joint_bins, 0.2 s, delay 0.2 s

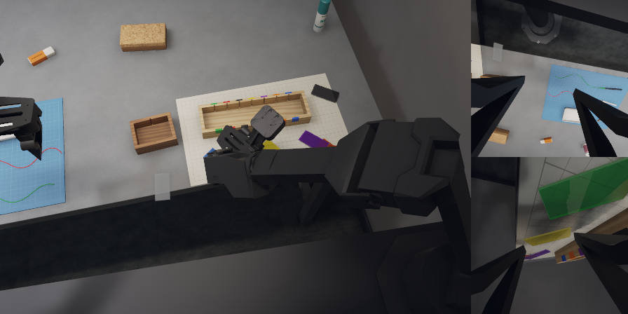R joints 57 33 102 -45 72 136, 379 -233 20, 42 -59 -70, 82 58 0, 66. L joints 42 8 89 3 84 40, 346 196 208, -5 -3 -100, 3 100 -3, 66. Camera 25 -102 767, 43 -7 -90, -15 -99 0

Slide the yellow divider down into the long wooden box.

128 128 128 128 128 128 255 128 128 128 128 128 128 255
